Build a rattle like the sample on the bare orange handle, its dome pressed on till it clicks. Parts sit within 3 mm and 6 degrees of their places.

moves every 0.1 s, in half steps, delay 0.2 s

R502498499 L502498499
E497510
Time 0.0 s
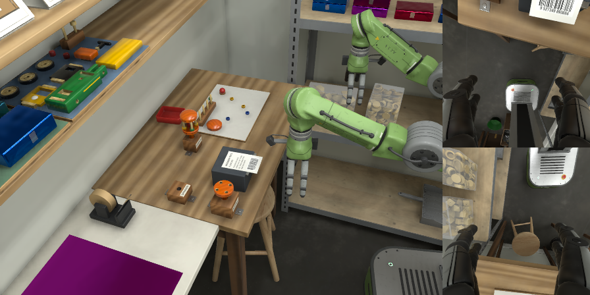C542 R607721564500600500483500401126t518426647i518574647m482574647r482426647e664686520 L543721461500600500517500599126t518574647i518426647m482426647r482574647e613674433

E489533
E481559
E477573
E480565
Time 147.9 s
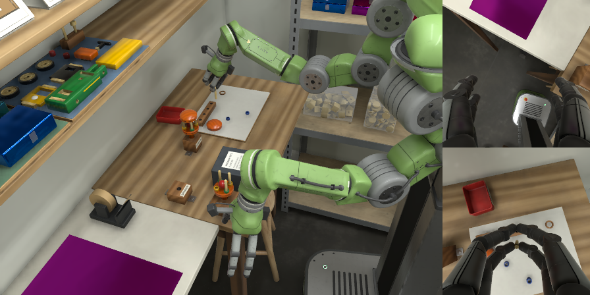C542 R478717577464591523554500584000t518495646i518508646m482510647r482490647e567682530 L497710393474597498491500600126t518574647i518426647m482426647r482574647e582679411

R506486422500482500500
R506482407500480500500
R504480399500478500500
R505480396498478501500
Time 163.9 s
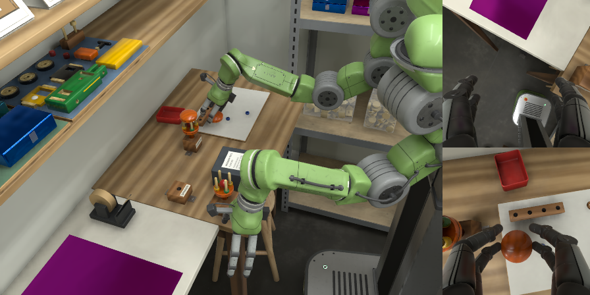C542 R479726546462590520545499589043t518470646i518530647m482535647r482466647e576690517 L497710393475597498491500600126t518574647i518426647m482426647r482574647e582679411

R537454419497464499500r500523494
R529458416497464499500m500474493r500524494
R521464411499464498500m500473493
R514470406500464500500m500472492r500525493
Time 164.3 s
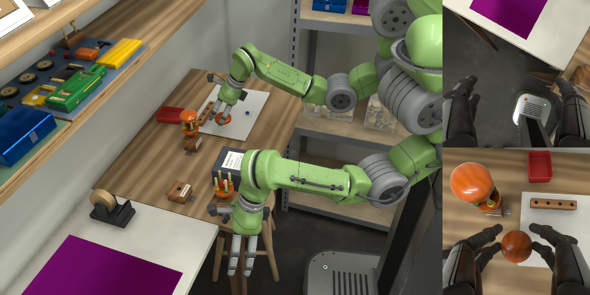C542 R486716529458590509521500598043t518470646i518530647m482535647r482466647e584689513 L497710393475597498491500600126t518574647i518426647m482426647r482574647e582679411

R508474402500462500500r500526493
R502476400499462498500m500471492
R500476399497464499500m500470491r500527492
R498478400498464501500r500528492
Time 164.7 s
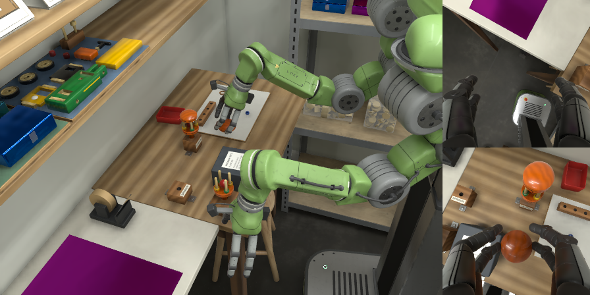C542 R488710508457590498493499600043t518470646i518530647m482534647r482466647e584687510 L497710393475597498491500600126t518574647i518426647m482426647r482574647e582679411

R498476400500464500500m500469491
R500476399499464498500m500468490r500529491
R500476399497464499500r500530491
R498478400498464501500m500467490
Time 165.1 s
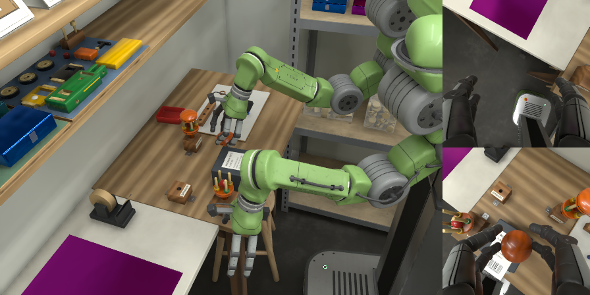C542 R488705482461591485463499593043t518470646i518530647m482534647r482466647e579684505 L497710393474597498491500600126t518574647i518426647m482426647r482574647e582679411

R499478403498464501500m500466489r500531490
R499478408498466501500r500532490
R498484419498470501500m500465488r500533490
R500492434498476501500m500464488
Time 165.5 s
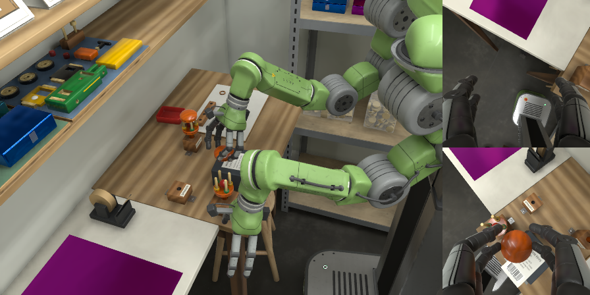C542 R487700460466591476440499580043t518470646i518530647m482534647r482466647e573680498 L497710393474597498491500600126t518574647i518426647m482426647r482574647e582679411

R502506457498484501500r500534489
R503518483m500463487
R502520499r500535488
R502510504m500462486r500536488
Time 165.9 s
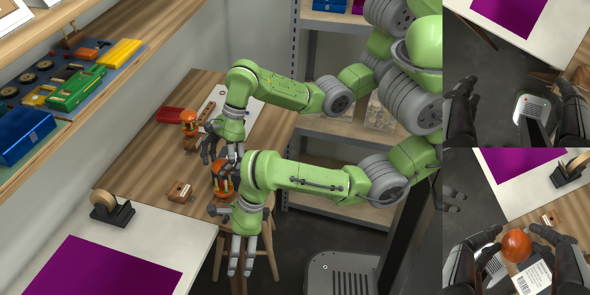C542 R487702450469591471430499572043t518470646i518530647m482534647r482466647e570679495 L497710393475597498491500600126t518574647i518426647m482426647r482574647e582679411

Rm500461486
Rr500537487
Rm500460485r500538487
Rr500538486
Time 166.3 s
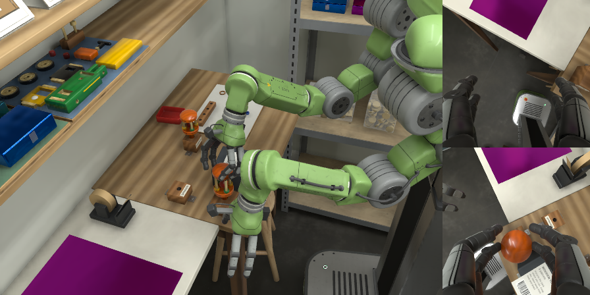C542 R487703450469590471431500572043t518470646i518530647m482534647r482466647e570679495 L497710393474597498491500600126t518574647i518426647m482426647r482574647e582679411

Rr500539486
R503498503
Rr500540485
R503498503r500541485
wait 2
R501506502
R501514502499498498500
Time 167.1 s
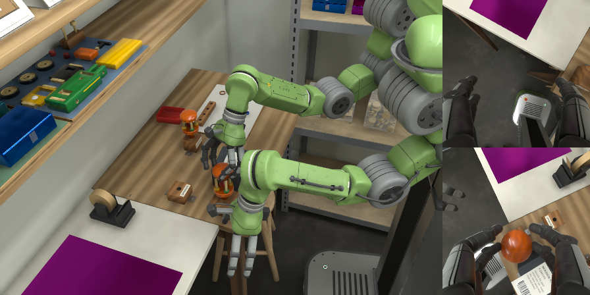C542 R487703450469590471431500572043t518470646i518530647m482534647r482466647e570679495 L497710393474597498491500600126t518574647i518426647m482426647r482574647e582679411

R501514502
R501508502500500500500
R501506502
R503506501
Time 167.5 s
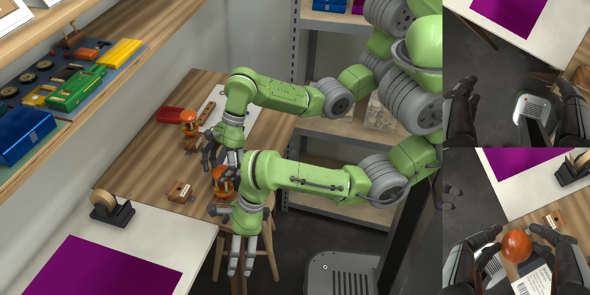C542 R486706450470591470430500572043t518470646i518530647m482534647r482466647e570680496 L497710393475597498491500600126t518574647i518426647m482426647r482574647e582679411

R503506501
R503506501
R503504501
hold
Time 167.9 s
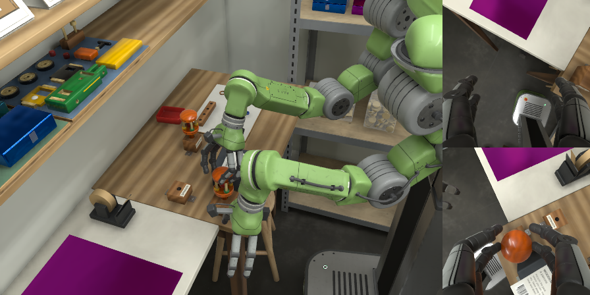C542 R486708450470591470430500572043t518470646i518530647m482534647r482466647e571681496 L497710393474597498491500600126t518574647i518426647m482426647r482574647e582679411

hold
R503504501
R503506501
R503508501
R503510501
R503514501
